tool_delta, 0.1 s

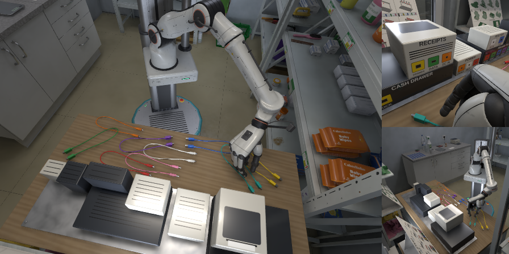R 286 747 298, 23 87 -44, -89 0 -46, 9, tips 21 45 177, 22 87 178, 9 62 106, -14 57 94, -30 55 85. Base. Camera 810, 5 82 57, 100 -5 0

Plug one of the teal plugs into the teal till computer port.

R511503510500500500501i500501500m500500499r500500500l500500499
